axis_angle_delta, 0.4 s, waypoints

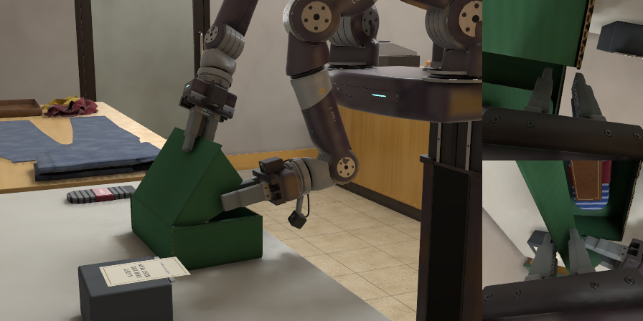R 514 14 993, 39 34 -86, -91 0 -41, 21. L 495 121 918, 98 -3 -19, 4 100 3, 30. Base. Camera 856 1122 1204, -36 -91 -20, -93 37 -1

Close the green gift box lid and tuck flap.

right position: -2.3 0.1 -2.3; rotation: 0.00 -1.00 0.00 11.3; gripper: 1.9
left position: -5.5 0.4 0.9; rotation: -0.81 0.18 -0.56 0.3
base: -0.1 0.0 0.0
